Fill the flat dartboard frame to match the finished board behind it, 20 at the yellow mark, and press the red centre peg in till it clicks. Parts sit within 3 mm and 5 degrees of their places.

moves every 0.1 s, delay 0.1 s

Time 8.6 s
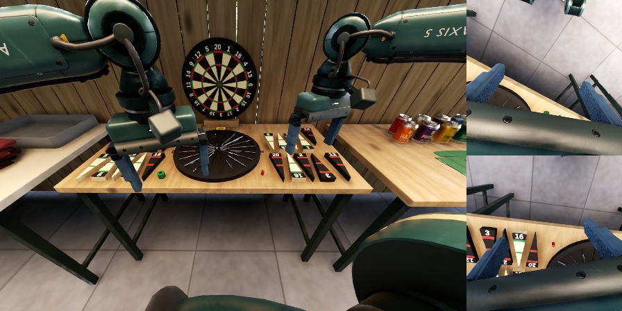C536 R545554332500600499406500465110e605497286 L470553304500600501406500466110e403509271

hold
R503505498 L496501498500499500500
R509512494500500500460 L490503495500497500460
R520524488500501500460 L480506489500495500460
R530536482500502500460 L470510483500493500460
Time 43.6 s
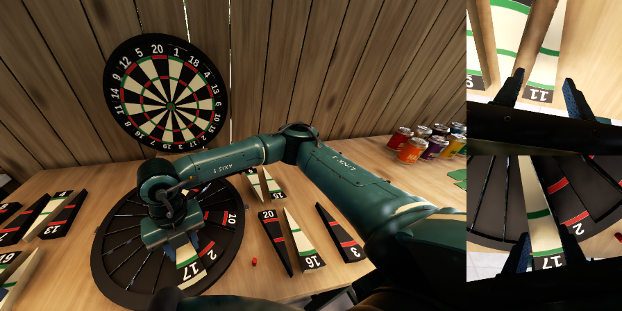C535 R469602291504599491587501548042e535548329 L371606272500600500598500518057e367542197

R497513506501500500500 L500514500
R497507507 L500512500
R496504507502500501500 L500509499
R498504504503500502500 L500505500
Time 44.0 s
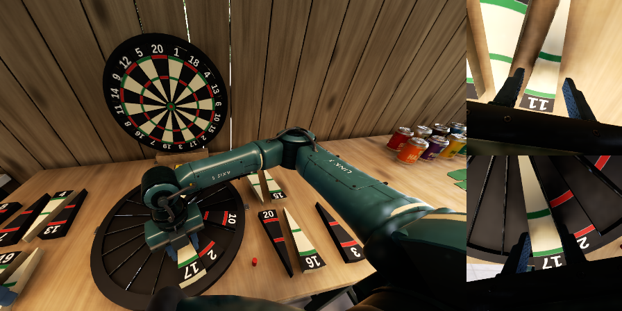C536 R468607294504600492587500548042e534551329 L371612272500600500598500518057e367543198

R500504500504500503511 L500503500501500500480
hold
L500500500500500500500
hold
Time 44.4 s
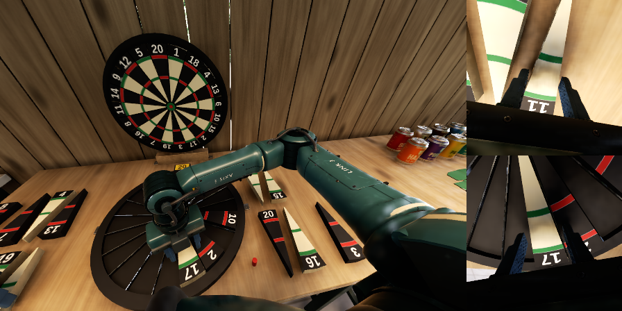C536 R467608294501600496588501548053e535551329 L371613272500600501598500518042e367543197

hold
hold
R500498500 L501497500500500500494
R500490500 L501484500
R501481501501500500505 L501470501500501500500
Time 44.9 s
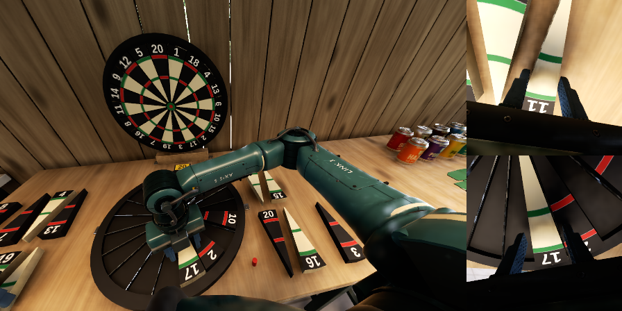C536 R467608294501600496588501548053e535551329 L371612272500600501598500518042e367543197

R507478506501501500500 L504465505500506500500
R516481514500502500500 L510467511499512500500
R530485527500504500500 L520473522499520501500e496491525
R542489537500506500500 L527479530499527502500e496489535
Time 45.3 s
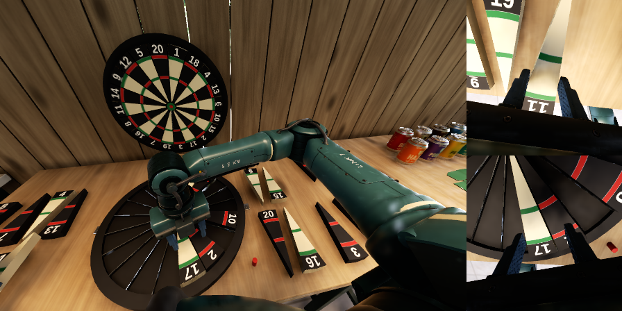C535 R472599299501600497589501547058e539547330 L374597275499600500600501505042e367542199

R548494542500506500500 L532488533499531502500e497490540
R550497544500506500500 L533495534499532501500e500491544
R550498544501506500500 L532499535499532501500
R551500544501506500500 L532500535499531501500
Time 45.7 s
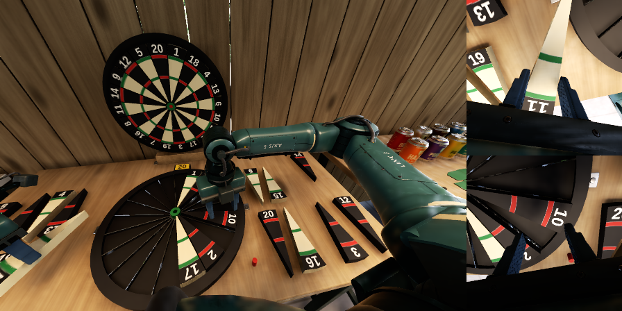C536 R493596318500600497593501538058e565544329 L388592290496600500591503459042e365537216

R551501544501507499500 L533501535499532501500
R550502544501507499500 L533502535498532501500
R550506544501506500500 L532506535498531501500
R550511543501506500500 L532509533498531501500
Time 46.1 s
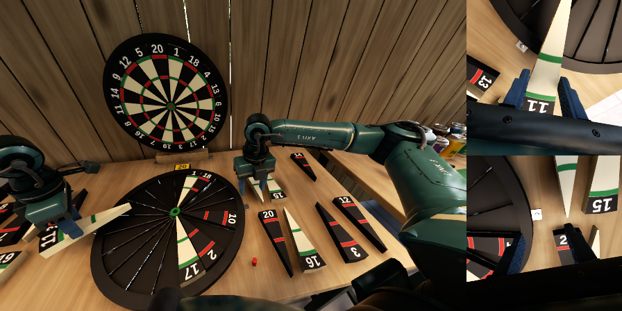C536 R515597337500600498596500528058e586544322 L402593305494600499561503421042e369535237

R544514538501506500500 L528511529498529501500
R535514531501505500500 L523510524499525501500e516499529
R524512521501503500500 L515508517499518500500
R515508512500502499500 L509505510500510500500
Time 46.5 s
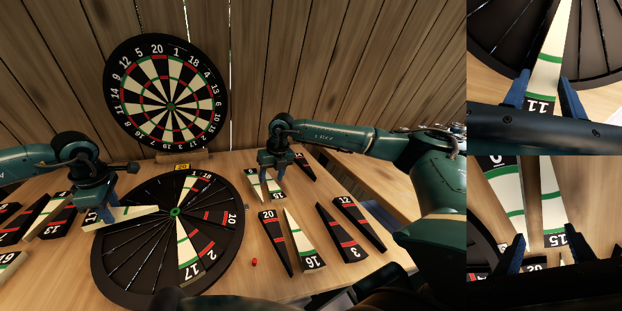C536 R533603353499600499598501521058e597546315 L414598317492600499524501403042e377536254

R506504505 L504503504500505500500
hold
R500500500501500500500
R500500500
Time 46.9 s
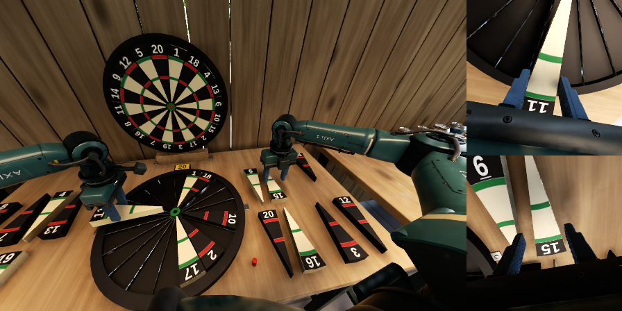C536 R535605355500600499598500520058e598547314 L415599319491600499517501402042e379536257

hold
hold
R500506500 L501510500500499500500
R500512500 L502519500
R500515500 L504519501500499501500
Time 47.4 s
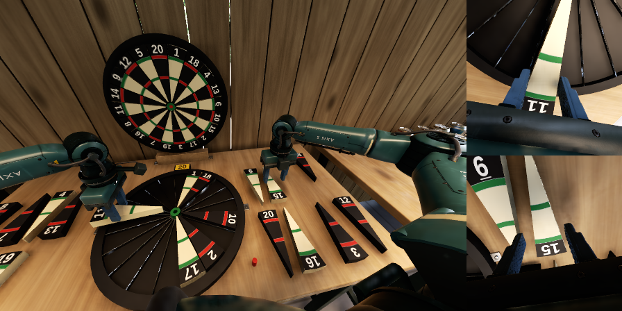C535 R535605355500600500598500519058e598547314 L416601319491600499518501402042e379537257

R500514500 L506512502
R501512500 L508508501500500499500
R500508500 L507505501500500498500
R499505500e499498501 L504506501501500495500
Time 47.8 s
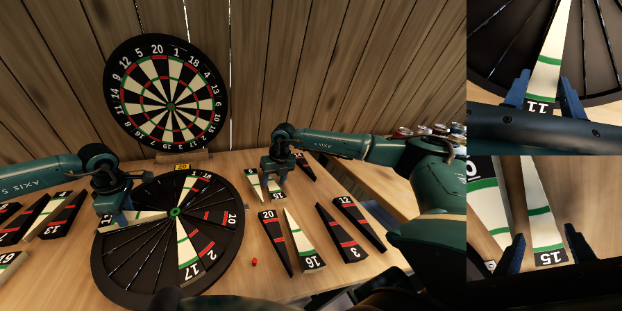C536 R535612355500600499598500519058e598549314 L418607319491600499519501402041e380540259

R500503500500501500480 L500508500501500493511
L498506500501500495500
R500501500 L500503500
hold
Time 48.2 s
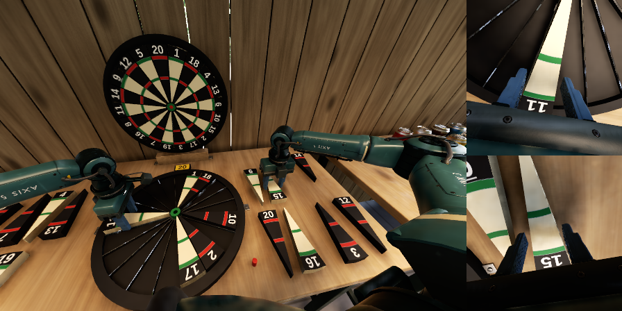C536 R535613355500600499598500519047e598549314 L419610320499600500519500402052e379542258

hold
hold
R500498500500499500494 L500498500
R500484500 L500489500
R499469500 L498479500500499500500
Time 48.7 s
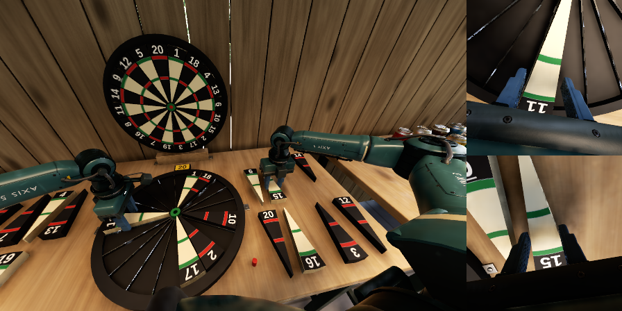C536 R535613355500600499598500519042e598549314 L419610320499600500519501402052e379542258

R493464494500497500500 L492476500500493500500
R485467486499492500500 L484479502500486499500
R472473475499485499500 L470483503500476500500
R462479466499480498500 L458487503500467500500
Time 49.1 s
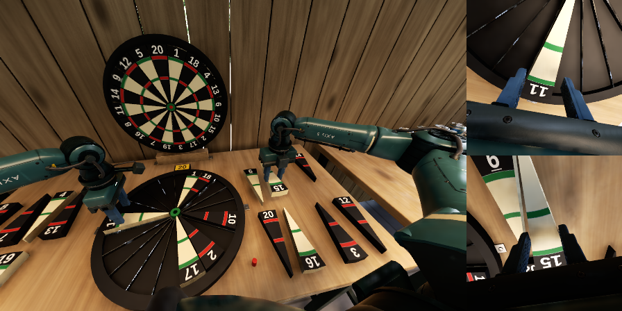C536 R532599352500600499597500525042e597545315 L415601320499600500529501404052e377538255

R456487461498478498500e474493518 L451492504501463500500
R455495459498478498500 L450497505501463500500
R455499458498477499500 L449500505500463500500
R455502458497477499500 L450502504500463500500
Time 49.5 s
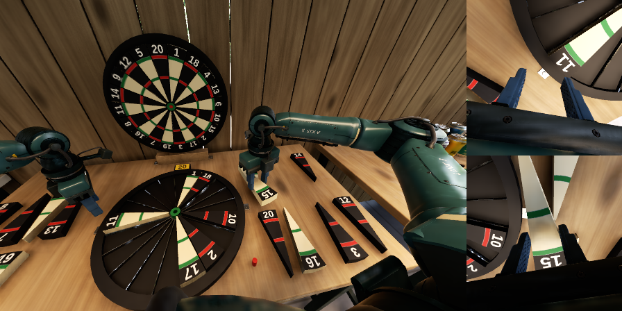C536 R514593336504600498584498554042e586542322 L395597322500600501574501433052e374537249

R455506459497478499500 L450506504500462501500e499501498
R456510460497478499500 L451510504500463501500e501501503
R462512465498480499500 L457513504500467500500
R469511470498482500500 L465514503501471500500
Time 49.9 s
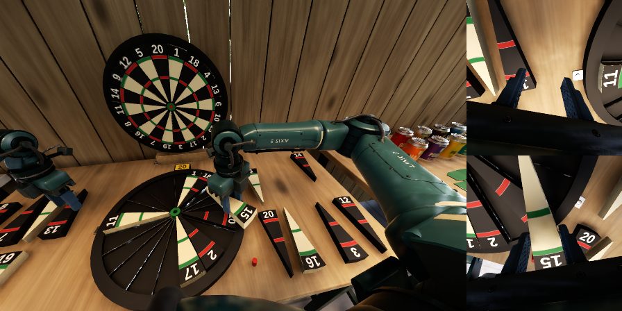C536 R497595319506600497564499577042e566544329 L376598323500600500597500477052e373538248

R478508480498487500500 L476511502501479501500
R488506489499493500500 L486507501500488501500
R495503495 L494504501500495501500
hold
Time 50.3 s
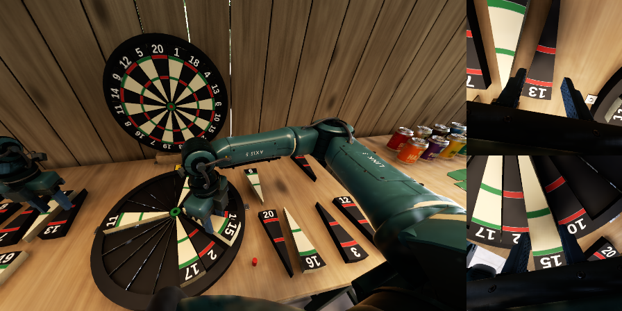C536 R485599308508600496543501590042e553546331 L362604324500600501599500517052e374541250

R500500500500500500500 L500500500500500500500
hold
hold
hold
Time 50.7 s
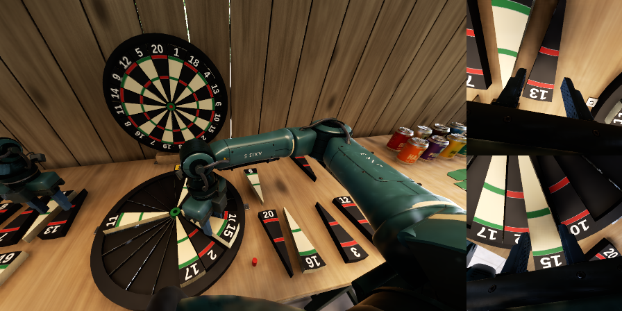C536 R485599307508600495542501591042e553546331 L361604325500600501598500518052e374541251

hold
hold
R501499501
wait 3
R499510501 L500506500500500500505
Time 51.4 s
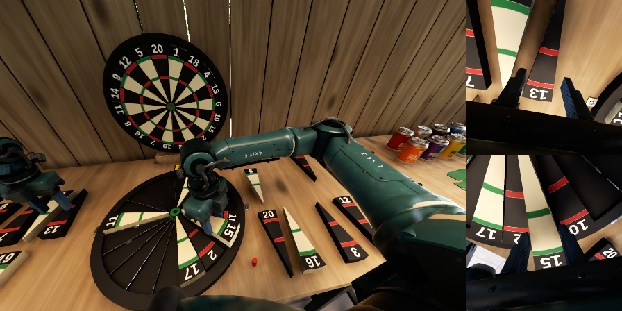C536 R485599307508600495542501591042e553546331 L361604325500600501598500518052e374541251

R498519502 L500512500
R496518502 L500515500
R495512503 L500514500
R494508503501500501500 L500512499
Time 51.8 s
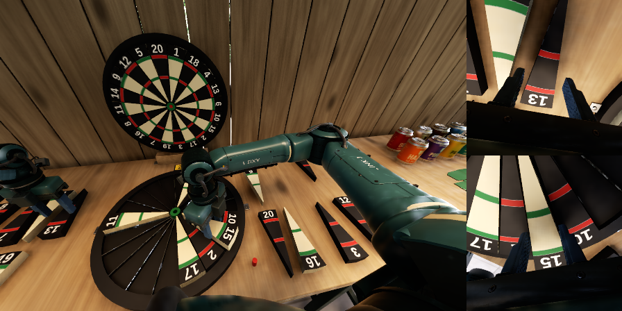C536 R484606308508600495543501590042e552549330 L361609325500600501598500518057e375543251

R493505504501500502500 L500509500
R495504502501500504500 L500506500
R499504500502500504510 L500503500500500500480
R501502499502500503500 L500501500
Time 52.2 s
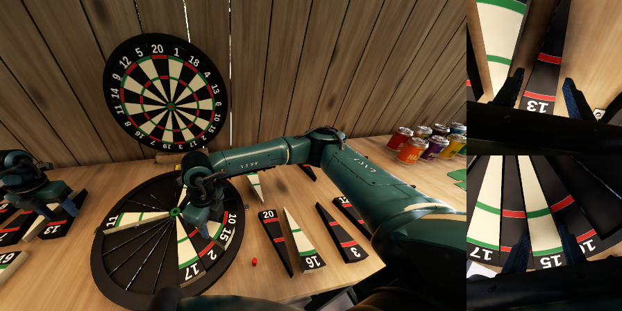C536 R482608309504600497543501590042e552551330 L361613325500600501598500518057e375545251

hold
hold
R500499500 L500497500
R500490500 L500484500
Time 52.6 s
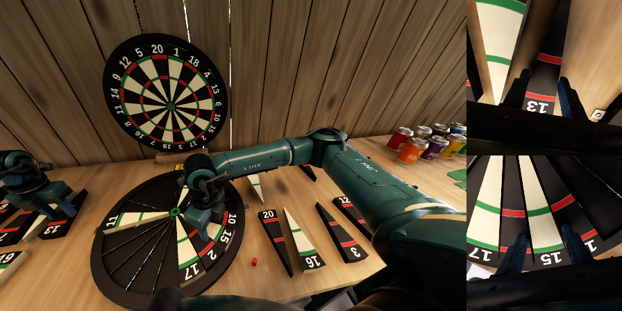C536 R482608309502600498543501590052e553551330 L361613325500600501598500518042e375545251

R501480501500500500505 L502470500500499500494
R507478506500502500500e509484501 L510464501500495500500
R516481514500505500500e518486499 L520467504500491500500
R529485525500509500500 L536472507500484499500
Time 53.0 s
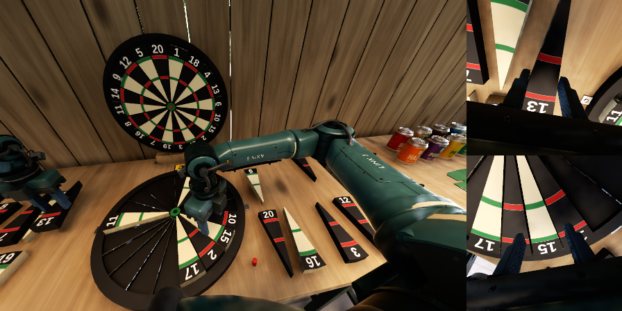C535 R484601311502600498545501590057e555548330 L364601325500600501597500523041e374541250

R540489535500512500500 L551479508501477499500
R546494540500514500500 L559488509500474499500
R547496542500514500500 L560494509500474498500
R548499542500513500500 L560499509500474498500
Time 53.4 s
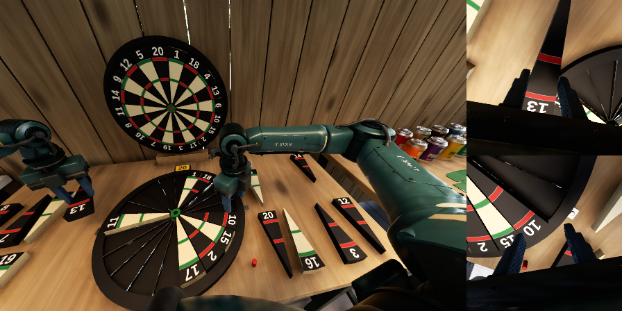C536 R501598327502600498560501580057e573546327 L386594328501600502584498554041e375537252

R549500542501514500500 L561499509500473498500
R549500542501514500500 L562499510500473498500
R549500542501513500500 L561500510500473498500e520495524
R548500542501513500500e522497486 L561501509500473498500
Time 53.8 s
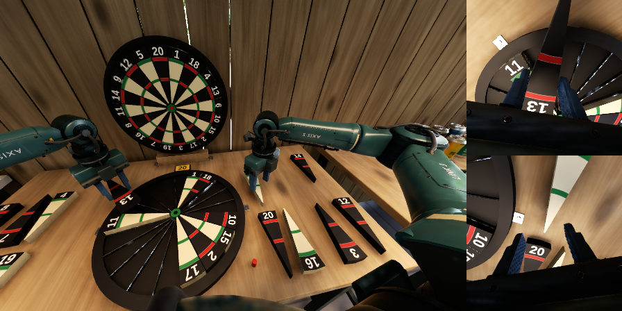C536 R519598343501600498574501567057e590545319 L410594332503600502560496580041e381536261

R548500542501514500500 L560499509499474498500
R548499542501514500500 L561498509499474498500
R549501541500514500500 L561500509499473498500
R548501541500514500500 L560501510500473498500
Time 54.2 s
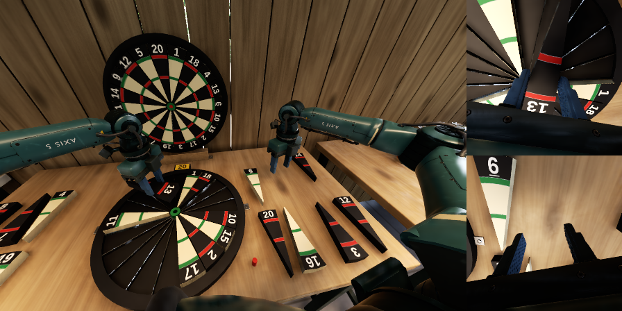C536 R543596364500600499588501548057e598543314 L440592336505600503520496598041e393532272

R549502542501514499500 L561502510500473498500
R548506542501513499500 L561505509499474498500
R546511540501513500500 L559509508499474498500
R540515536501512500500 L552511508499476498500
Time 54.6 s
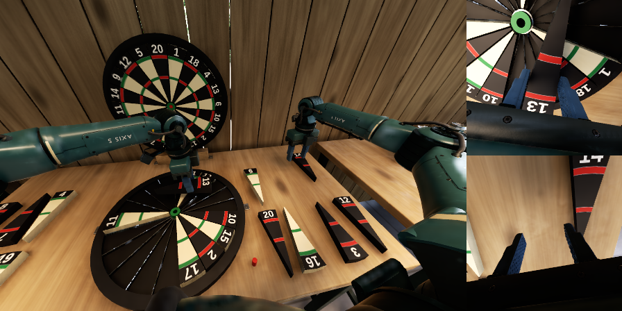C536 R564598383499600498596501529057e597544315 L467594340506600504480498598041e409532283

R533515530501511499500 L542511507499479498500
R522512520501507499500 L528508504500485498500
R512509512501504500500 L517506502500491499500
R504504506 L508503501
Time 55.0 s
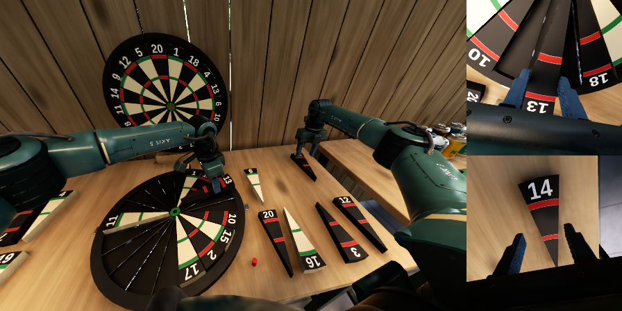C536 R577604394499600499599501515057e590546320 L483598343508600505454500589041e424535289

R500501502
R500500500500500499500
R500500500 L499499500
hold
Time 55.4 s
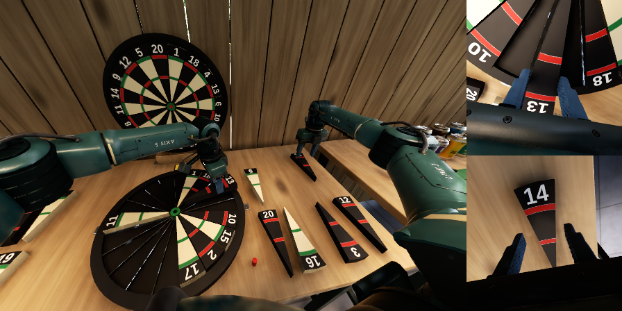C536 R578605395499600499599501514057e588547321 L485599343508600504452500588041e426536289

hold
hold
R500506500 L499510499
R500512501 L498519499501499500500
R500515501 L496519498
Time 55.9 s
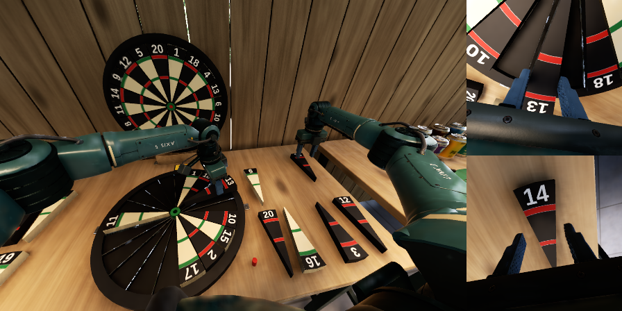C535 R578607395499600499599501514057e588547321 L484602343508600505452500588041e426536289

R499513500 L495513497
R499511500 L494508496499500500500
R500509500 L493505496499500501500
R500506500 L496507498497500504500
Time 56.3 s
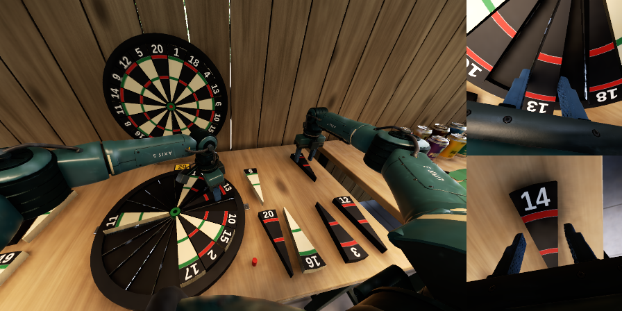C536 R578612395499600499599501514057e587549321 L482607342508600505452500588041e424539289

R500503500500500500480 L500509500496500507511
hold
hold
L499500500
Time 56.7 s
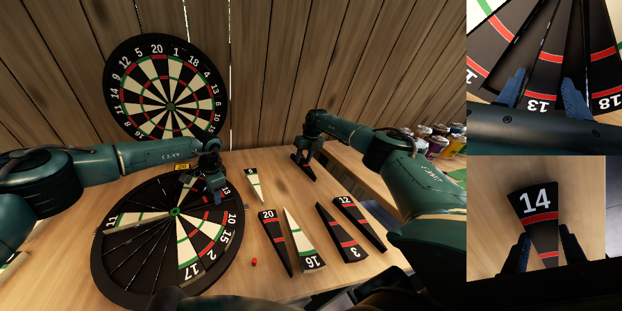C536 R578614395499600499599501514043e586550321 L481610341501600501452500588052e427540290

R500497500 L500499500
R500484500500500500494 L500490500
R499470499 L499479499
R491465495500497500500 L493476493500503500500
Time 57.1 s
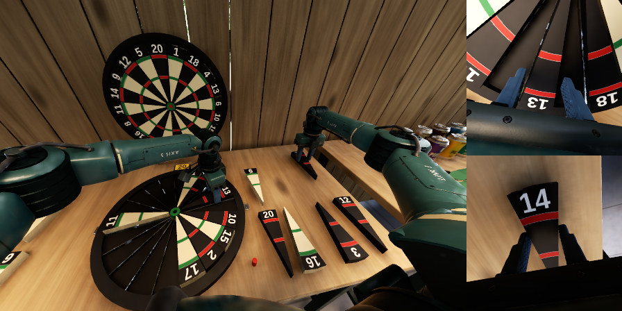C536 R578609395499600499599501514042e587549321 L481607341501600501452500588052e427539289

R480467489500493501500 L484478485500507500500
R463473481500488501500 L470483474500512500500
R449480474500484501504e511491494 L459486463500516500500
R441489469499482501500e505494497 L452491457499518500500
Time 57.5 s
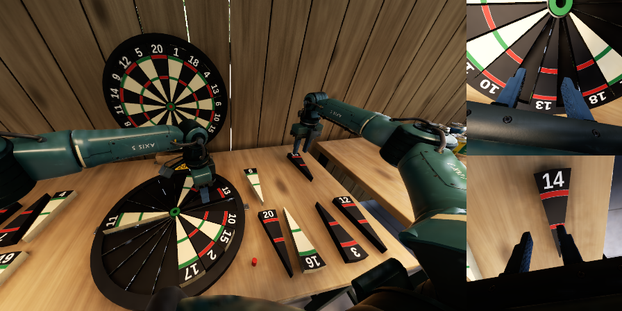C536 R566596389499600500596501528036e592544318 L472598333501600502464499593052e416533286

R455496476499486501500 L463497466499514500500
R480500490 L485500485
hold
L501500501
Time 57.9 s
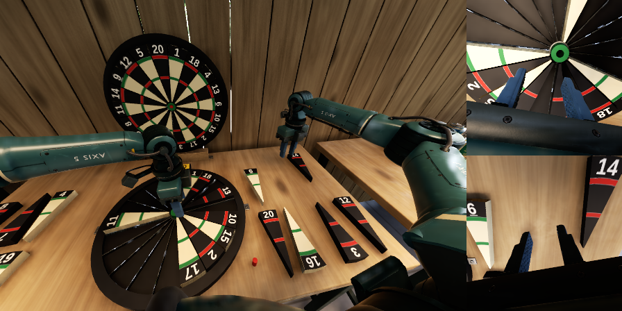C536 R551594381498600499591502542037e593542318 L460596322501600501479499598052e399530277

hold
R500500500 L499500499
R504502502500501500500 L493499496
R508504504500503500517 L483499491
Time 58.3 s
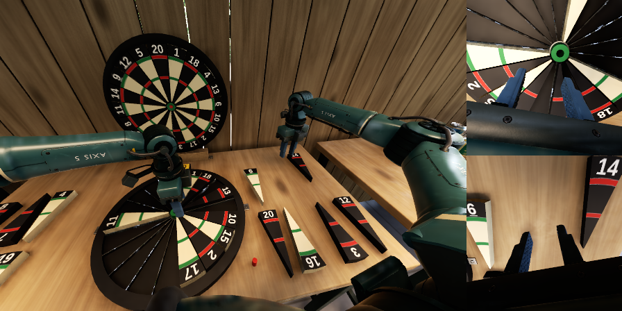C536 R552594381498600499591502542037e593543318 L460596321501600501479500598052e400530277

R514506508500506499500 L467498482
R519509511500508499500 L453497474
R522509512500509500500 L445496470
R524507513500509500500 L442496468
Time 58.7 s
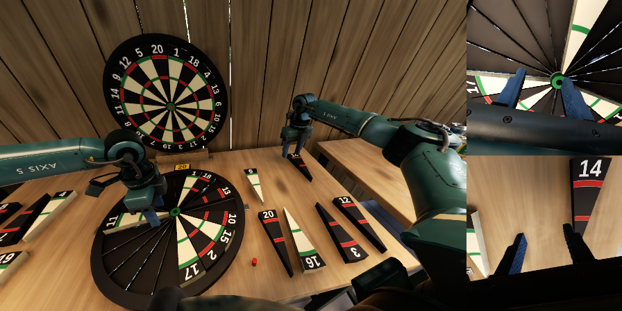C536 R558597385498600499594502533054e593543318 L443595313501600501479499598052e388530267

R524507514501509499500 L442496468
R524510514501509499500 L442496468
R521512512500508499500 L442496469499500501500e477503444
R517512510500507500500 L441496468e482504442
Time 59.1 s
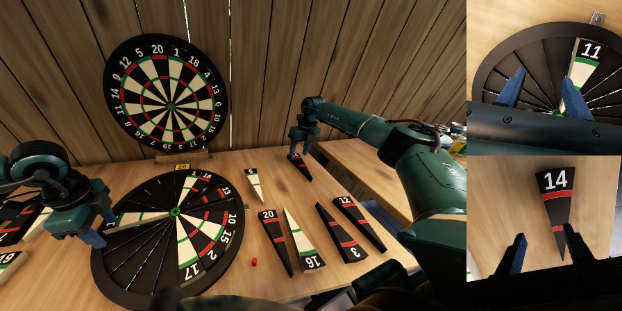C536 R569601391499600499598501520054e591545319 L418593299501600501479499598052e372531243

R512509507501505500500 L442496469e487507442
R507506504501503499500 L444496469
R503504502 L450497473
L457497477
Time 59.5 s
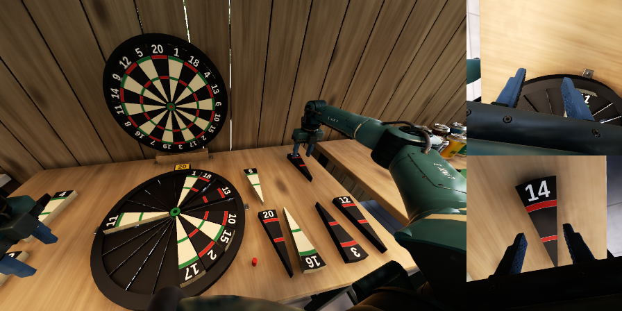C536 R573605394499600500599501513054e589546320 L393592285501600501479499598052e365534217

L470498484
L483498491
L492499496
hold
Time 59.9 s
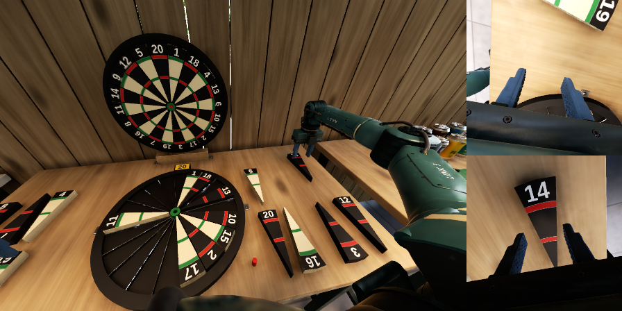C536 R573605394499600500599501513054e589546320 L381591279500600501479499598052e366537205

hold
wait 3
L500500501
hold
hold
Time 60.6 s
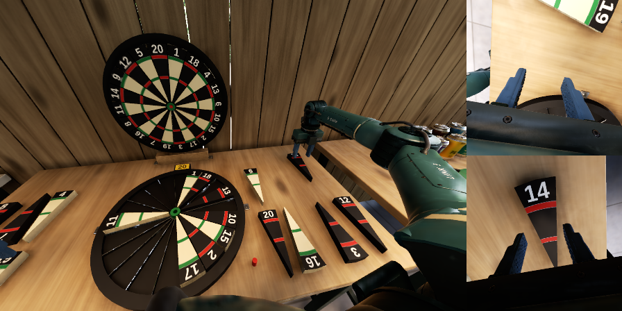C536 R573605394499600500599501513054e589546320 L381591279500600501479499598052e366538205

hold
R500506501500500501503
R500513503
R500515503
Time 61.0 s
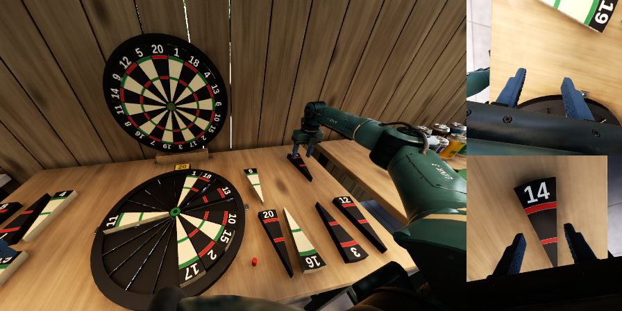C535 R573607394499600500599501513057e588547320 L381591279500600501479499598052e366537205

R500513502500499500500
R500511500
R500509500
R501506500
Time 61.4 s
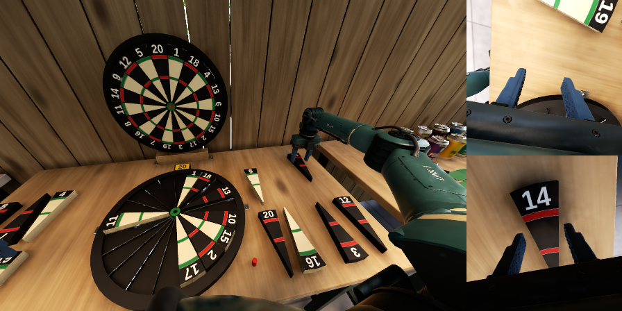C536 R573612395498600499599502514057e587549321 L381591279500600501479499598052e366537205

R500504500
hold
hold
R500499500500500500480
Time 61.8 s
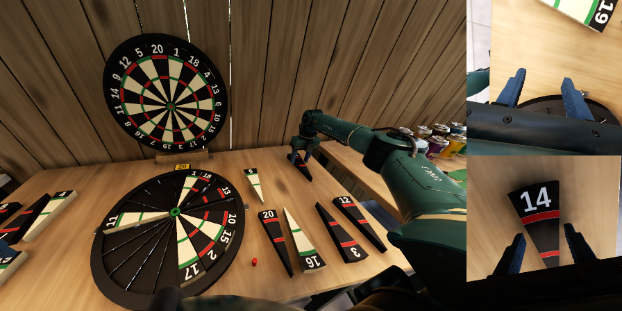C536 R573614395498600499599502514057e586550321 L381591279500600501479499598052e366537205

hold
hold
hold
hold
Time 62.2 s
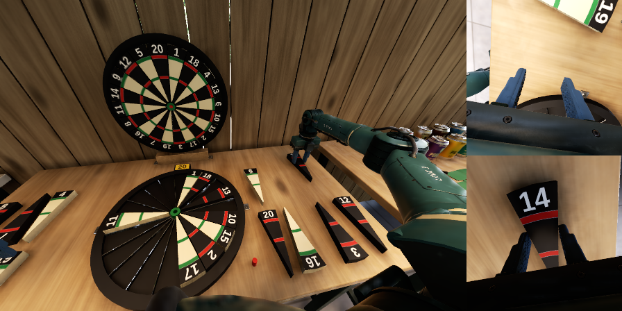C536 R573614395498600499599502514041e586550321 L381591279500600501479499598052e366537205

hold
R500500500500500500494
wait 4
R500485500 L494501499499504500500
R499469499 L487503498499510500500
R491463495500497500500 L476504496500516500500
R480467490500493500500 L467505495501521500500
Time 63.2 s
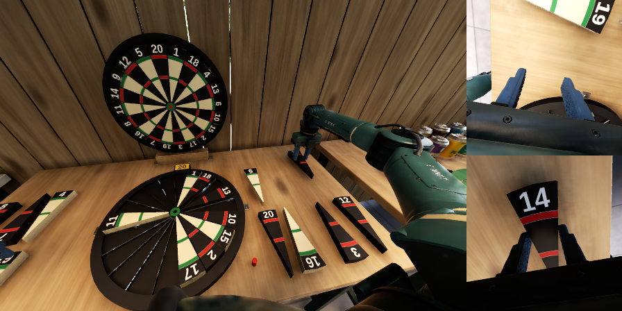C536 R573607395499600500599501514041e588547321 L378591279500600500486500599052e366538205

R465474482499488501500 L462506495501523500500
R450480474499484501500 L461507494500524500500
R443488469499482501500 L461507494500524500500
R440495468500481502500 L460507494500524500500
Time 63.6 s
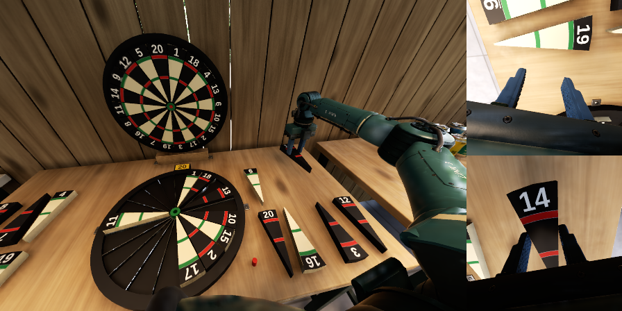C536 R559595387498600499595502531041e591543319 L363594276500600500520500598052e366539201

R440499468499481502500e493497505 L460506494500524500500
R440500468499481501500 L461505495500525500500
R439501467500481501500 L461504495500525501500
R439501467500481502500 L462504495501524501500
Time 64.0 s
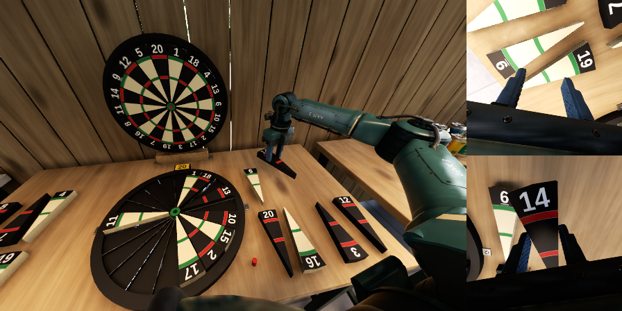C536 R533593372497600499582503557041e588542321 L345596274501600500553500585052e366540202

R440500468500482502500 L466504495501522500500e500497508
R440500468500482502500 L472506496500519500500e500496508
R440500468500481501500 L481505498500514501500
R441500468500481501500 L490504498500509501500
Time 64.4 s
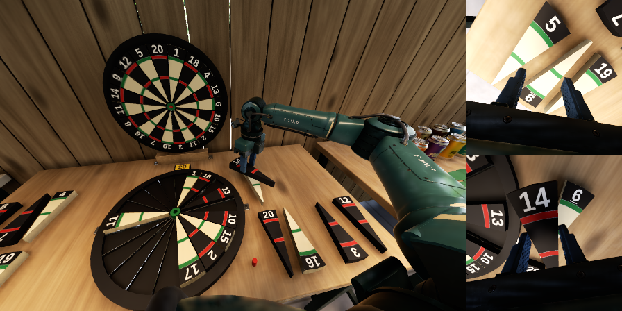C536 R507593358496600498563504578041e577543326 L330599272500600501578499563052e365539205

R441500468500481502500 L495502499
R441500468500481502500
R440500468501481501500
R440500468501482501500
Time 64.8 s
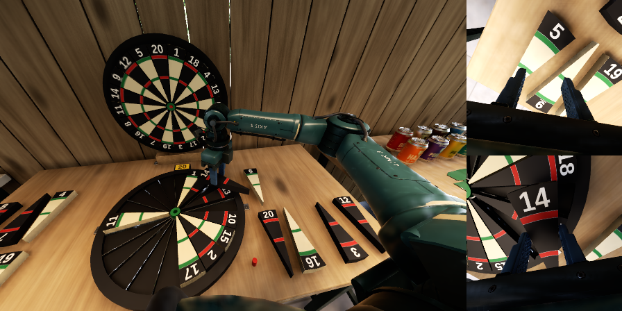C536 R481593343494600497537505593041e558544330 L327600271500600501583500556052e365539206

R440499467501482502500
R441500468501481502500
R441501469501481502500
R442502469501482502500
